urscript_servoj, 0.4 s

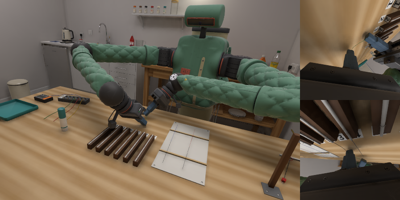R joints 94 38 -101 106 -46 81 -120, 628 -46 20, -60 30 -74, -11 -95 -30, 0. L joints 90 32 -98 140 39 -72 16, 558 -78 26, 56 -44 -70, 77 -4 64, 0. Torso joints 478. Camera 1138 262 382, -80 -45 -39, -51 86 7
servoj([1.6482, 0.6650, -1.7590, 1.8420, -0.8112, 1.4177, -2.0876]) # right
rq_move(255) # right
servoj([1.5782, 0.5591, -1.7101, 2.4367, 0.6821, -1.2593, 0.2754]) # left
rq_move(255) # left
set_torso([0.478])

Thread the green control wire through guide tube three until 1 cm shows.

servoj([1.6468, 0.6510, -1.7578, 1.8369, -0.8285, 1.4440, -2.1245]) # right
servoj([1.6359, 0.6296, -1.7569, 2.4346, 0.7781, -1.0540, -0.0338]) # left
set_torso([0.482])
